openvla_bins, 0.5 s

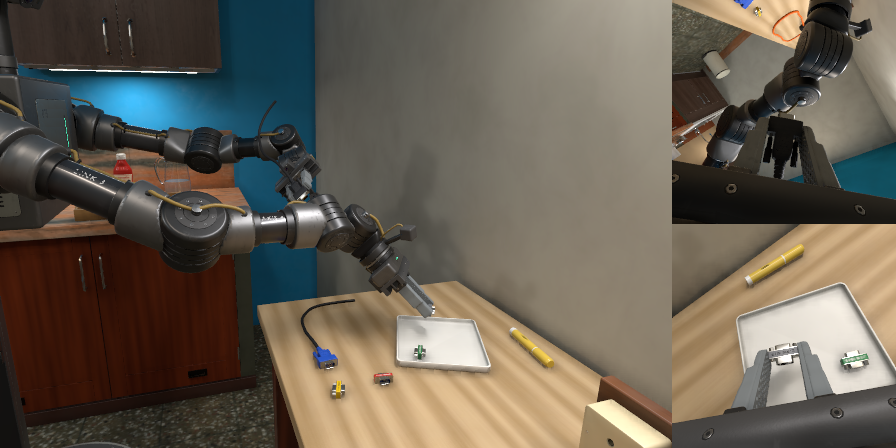R 174 159 878, 69 72 1, -24 24 -94, 30. L -78 -71 980, 12 41 -91, 70 -68 -21, 33. Camera 440, 0 -97 -25

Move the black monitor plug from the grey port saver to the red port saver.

128 158 136 128 128 128 0 128 128 128 128 128 128 0
